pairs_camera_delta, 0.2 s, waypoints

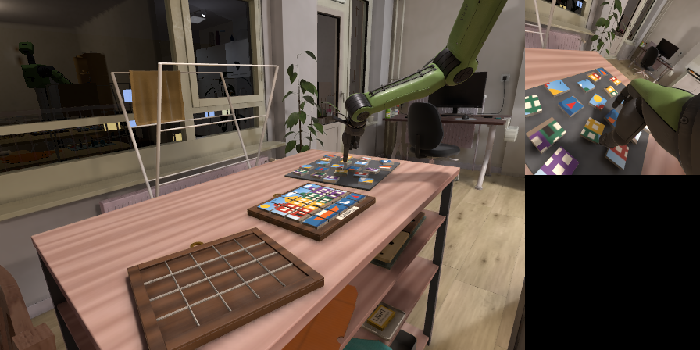R 308 -72 1080, -3 91 41, 32 -38 87, 40, tips 15 9 124, 15 85 125, 6 44 74, -10 40 66. Base. Camera 335, -5 -96 -29

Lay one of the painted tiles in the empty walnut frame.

position x=+1 y=-1 z=-1 rotation rx=+0.2 ry=-0.1 rz=+0.0 grip=+1 thumb thumb_x=+0 thumb_y=+0 thumb_z=+0 index index_x=+0 index_y=+0 index_z=+0 middle middle_x=+0 middle_y=+0 middle_z=+0 ring ring_x=+0 ring_y=+0 ring_z=+0 | base forward=+0 left=+0 turn_left=+0.0
